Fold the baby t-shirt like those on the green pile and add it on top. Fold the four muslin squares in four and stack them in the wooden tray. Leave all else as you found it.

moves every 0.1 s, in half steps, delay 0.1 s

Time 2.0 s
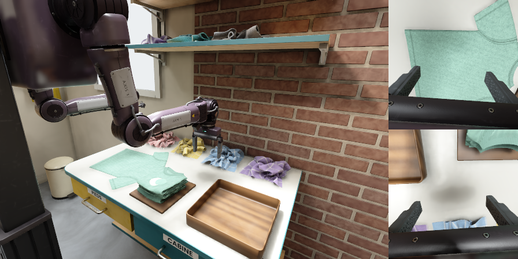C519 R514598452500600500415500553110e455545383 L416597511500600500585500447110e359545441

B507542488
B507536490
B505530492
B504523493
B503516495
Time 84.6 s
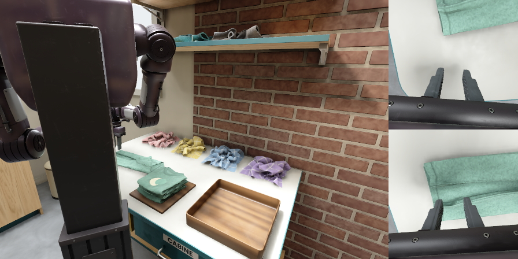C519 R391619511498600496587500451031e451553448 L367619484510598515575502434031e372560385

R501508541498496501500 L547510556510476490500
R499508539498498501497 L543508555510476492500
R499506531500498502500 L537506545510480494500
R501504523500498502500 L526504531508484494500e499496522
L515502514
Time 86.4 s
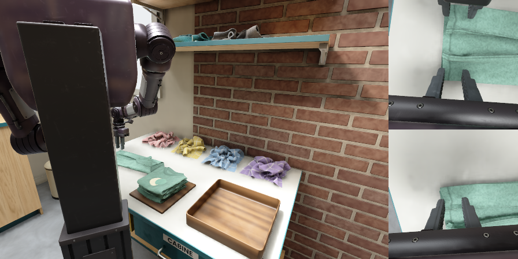C519 R391625523497600494589500454028e448544462 L379625500514595527589500454028e374559395

R499518498 L499520498
R500508498 L499510498502500500497
L500502498502500500509
L501498496500500500500
hold
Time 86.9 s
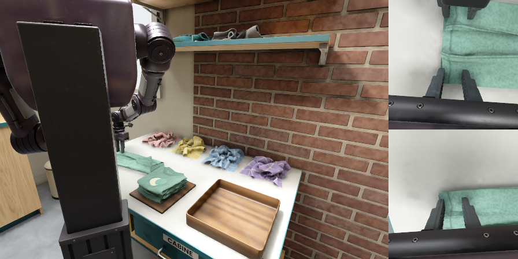C519 R390630523497600494589499455028e446542464 L379630500514595528589500454028e373559396

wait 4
R501496496
hold
R501496496
hold
R501498496
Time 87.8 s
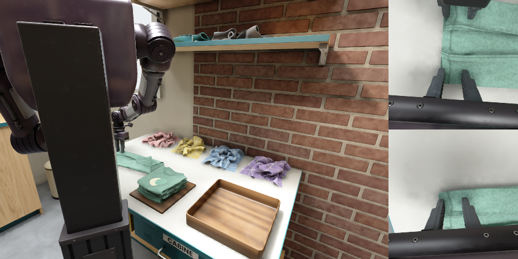C519 R390630523497600494589499455028e446542464 L379630500514595528589500454027e373559396

hold
L500500498
R501500496 L500502498
R501504496 L502504500
R500504498 L502504500
R500502498 L502504500
R500502498
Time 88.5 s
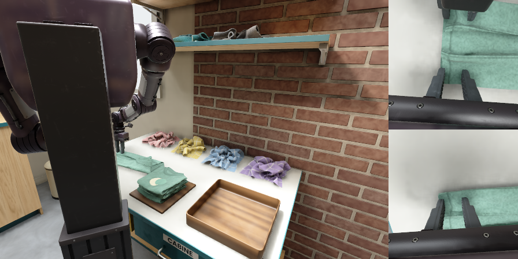C519 R390631523498600494589499455028e446542464 L379631500514595528589500454027e373559396

R501504496500500502492 L500504498500500500493
R501504496
R503504497500500500500
R501506496 L500506500
hold
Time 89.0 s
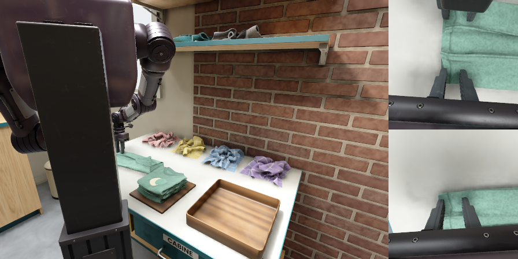C519 R390631523497600494589500455028e446542465 L379631501514595528589500454021e373559397

hold
R503504495500500500493 L500506498500500500492
R505504495 L503506497
R508506494498500500493 L505506495500500500493
R508506492498500500493 L506506493498500500493
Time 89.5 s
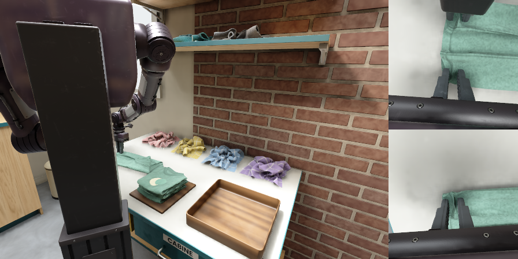C519 R390631523497600494589501455014e446542464 L379631501514595528589501454013e373559397

R508504492500500500495 L506506493
R510504492 L505506495
R510506492 L508506494500500500500
R510506492 L508506494
L508508494
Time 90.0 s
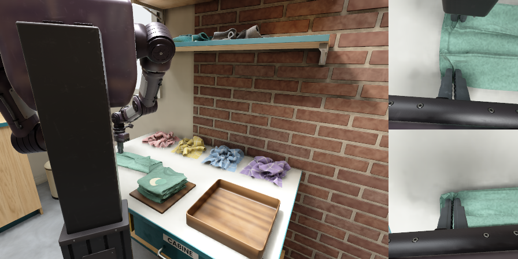C519 R391631522496600495589501455002e448544463 L380631500514595528589500454003e373559396

R510506494 L506508493498500500495
hold
hold
hold
hold
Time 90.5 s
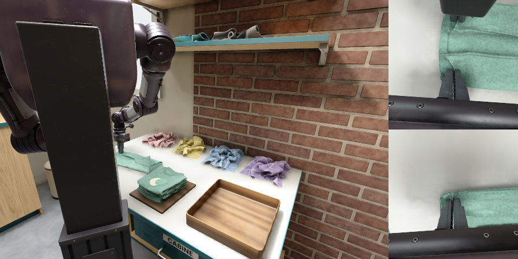C519 R392631522496600495589501455002e448544463 L381631500514595528589500454002e373559396

hold
Le489502504
Le470502505
L501506496500500500500e459502509
Le454500512
Le453496516
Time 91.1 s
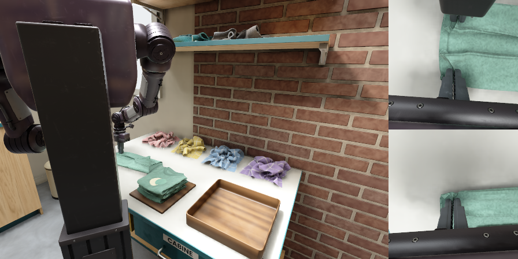C519 R392631522496600495589501455002e448544463 L381631500514595528589501455002e368559396

Le453494518
Le452492522
R505502495499500498500 L501504496499500498500e460492522
R507494496497500493500 L503496495497500493500e484494515
R510482494495500487500 L506484493494500488500
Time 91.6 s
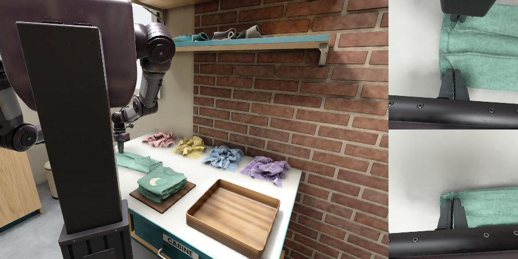C519 R392631522498600494589499455002e448544463 L381631500515595528589499455002e355558400

R510466492494500482500 L508468494493500484500
R510454492494500480500 L510456494494500480500
R512450491494500480500 L512454493494500480500
R515448489494500480500 L515452489494500482500
R522446487495500485500 L522448487497500487500
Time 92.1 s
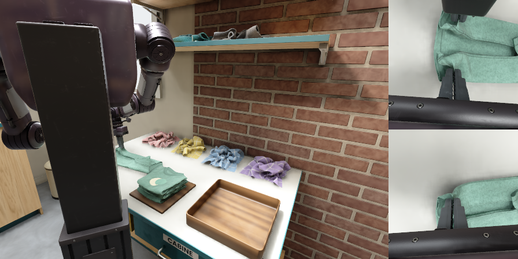C519 R395621520515598489588482455002e445541464 L383621499530592523588482455002e362558401

R529446482498498489500 L530448484500500490500
R538448478501498494500 L536448479501498494500e534500496
R543452475504500499500 L540452478502498499500e517502490
R543460473507500506500 L542460477507500506500
R543466473508500510500 L544466477510500510500
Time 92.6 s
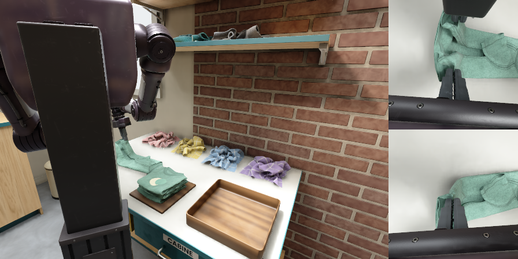C519 R404607516520598491587478455002e447548455 L392607494535590525587478456002e372559399

R547472474509500512500 L547472474509500514500
R549478474509500512500 L549476472509500514500
R551484473509500514500 L549482472509500512500
R549486472509500514500e523520437 L549486474509500512500
R540490476506500510500e524514450 L540490478508500510500
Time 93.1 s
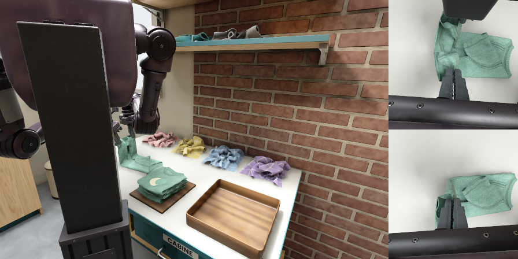C519 R417601509507600500589494454002e453557436 L406601487523592533589494455002e365560389

R530496484505500505500 L528496484504500507500
R514498493 L514500491
L503500497
hold
R499500498500500502500 L500498498502500500500
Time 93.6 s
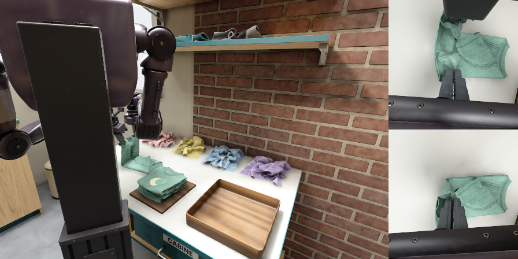C519 R422600506503600503589498454002e456559428 L411600485519592535589499455002e357560390

hold
hold
hold
hold
R500500500
R498500500
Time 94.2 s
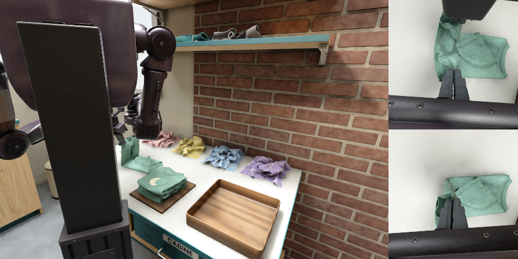C519 R422600506502600502589499454002e456559428 L411600485519591536589500455002e356560390

hold
hold
R512498491 L514500493
R528500484501500502500 L528500486500500502500
R541500475e514504464 L542500479501502502500
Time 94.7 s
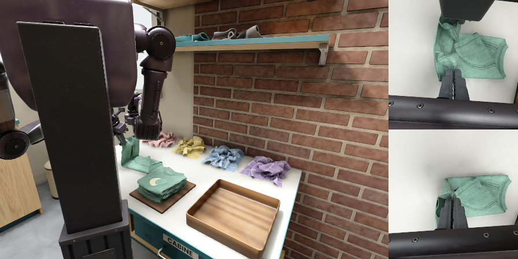C519 R424600505502600502589499454002e456559427 L413600484518591536589500455002e356560390

R549500472501500502500e518504459 L551502475501502502500
R551504473501500504500e520502457 L551506473501500502500
R548510472e518500459 L549512474501500502500
R547522474500500502500e512498464 L547522476501500502500
R545532475499500504500e509498469 L545530475500500502500
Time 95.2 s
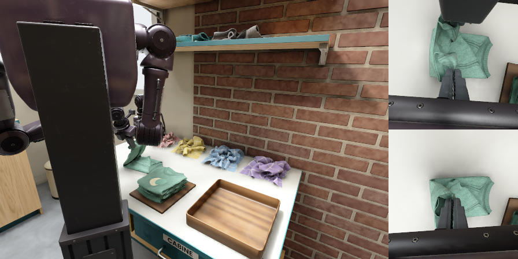C519 R437602498499600503589502454002e461560415 L426602478516592537589503454002e353558396

R540538476497498503500e511498472 L540536476500500502500
R538540478497500503500e514498476 L538540478501500504500
R533546481497500505500e512498482 L531546481
R526550484497500505500 L526548484500500502500
R519552488497500505500 L522552487500500502500
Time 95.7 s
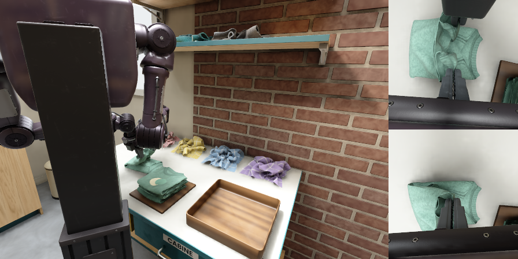C519 R448614493494600500589505455002e464559407 L437614472513592537589505455002e353556404

R514552491497500505500 L514552491499500504500
R508544494 L507544496
R503534497500500502500 L503534497
R501518496 L501518494
R499504498500500502500 L499504496
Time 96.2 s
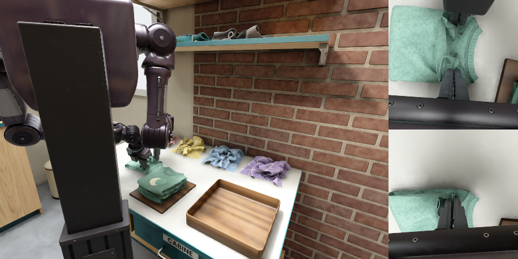C519 R451626492491600497589507454002e468559408 L440626471511593536589507455002e357556408

hold
hold
R499498498
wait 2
R497496497
hold
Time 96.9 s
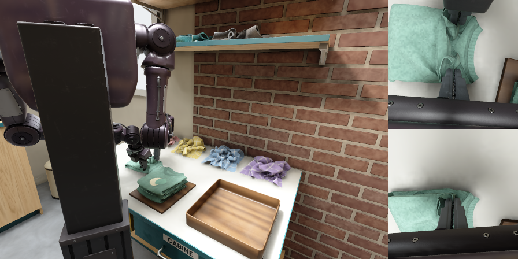C519 R451626492491600497589507454002e468559408 L440626471511593536589507455002e357556408

hold
hold
R501500496
R503502495500498500510 L503500497500500502510
R505502495500498500506 L505500495501500502506
R508500494500500500514 L506500493502500500514
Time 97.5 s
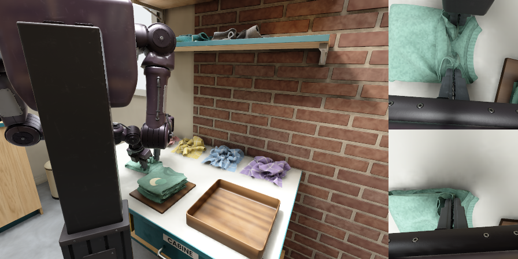C519 R451627491491600497589507455002e468559407 L441627470511593536589508455002e357556408

R508500494 L506500493
R508500494500500500517 L508500494500500500517
R508500494 L508500494
R508500494500500500515 L508500492500500500519
R508500494 L508500492
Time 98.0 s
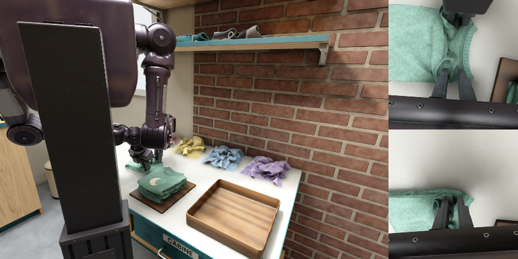C519 R453627490491600497589507455020e468559407 L443627469511592536589508455021e358556409

R508498494 L508500494
R508498494 L505500495
R505500495 L503500495
L503498497
L500498498
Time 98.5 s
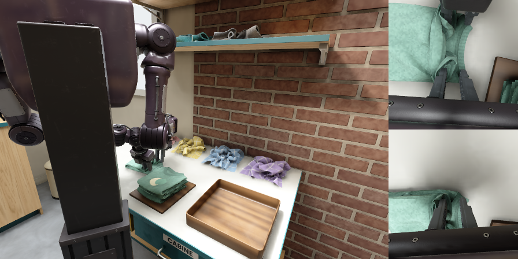C519 R455627489491599497589507455021e467559406 L445627468511593536589508455021e360556409

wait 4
L499498498
hold
hold
R503490497500500498504 L501492496499500498504
R505482495499502494510 L505486495497500493510
R506476493496502491500 L505478495496500491500
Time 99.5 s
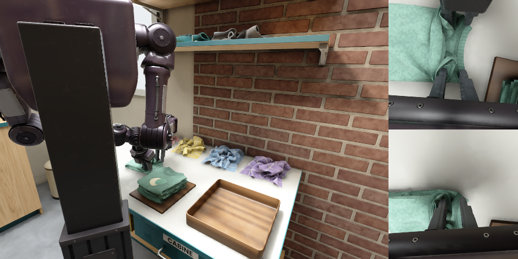C519 R456627489491600497589506455021e467559405 L445626468512593536589507454021e360556408

R503472495496500491516 L501472496496500491516
R494468501 L494468499
R487468505 L489470504
R489480504 L491480504
Re505500497
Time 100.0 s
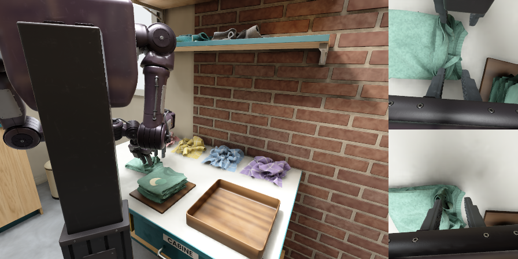C519 R455619489497600495589501454037e465559406 L444619468517593534589500454035e358557404

R500498498
Re514500493
R496494499500500500503 L496494499500500500503
R487486501 L489486504
R487484505 L487486503
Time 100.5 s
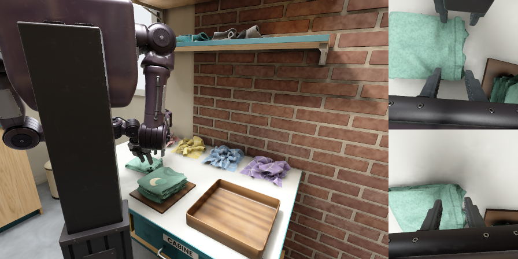C519 R455618489497600494589500454037e466559404 L444618469517593534589501454040e358557404

hold
R497498497
hold
hold
hold
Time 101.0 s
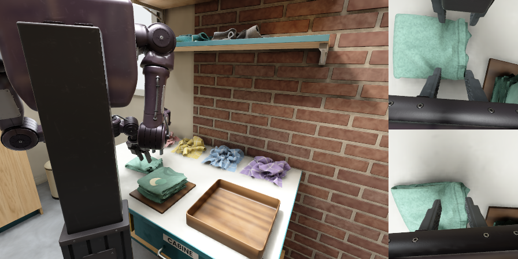C519 R453616490497600494589501454040e466559405 L442616469517593533589500454040e357557403

hold
R487500505499500498500 L485500505499500498500
R470504514497498495500 L470502514497498495500
R454506520497498493500 L456506521496498493500
R443506526498498491500 L447508525496498493500
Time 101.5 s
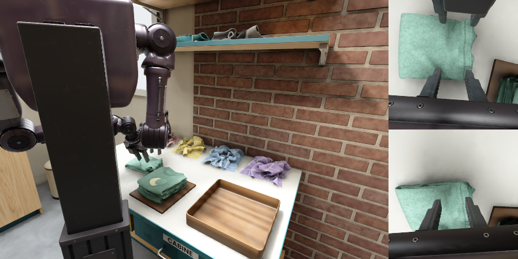C519 R449617492499600493589498455040e467559408 L438617472519593532589498455040e356558401

R440506529496496491500 L442508528496496493500
R440506527496496493500 L442506528496496493500
R440506527497498493500 L442506528494498492500
R443506526497498493500 L445506526493498494500
R452504522497496495500 L454506520495498495500e500500502
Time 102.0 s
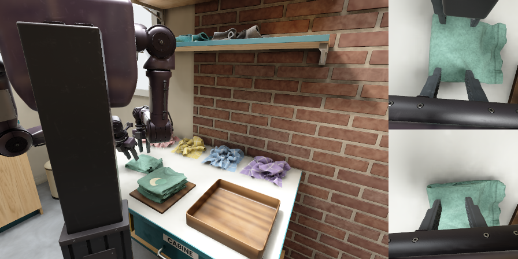C519 R432619501507599489590489458040e467561424 L422619480525593527590489458040e355559395

R463502516497498495500 L468504515497498495500
R480500508 L482502508
L496498501
R501498496
hold
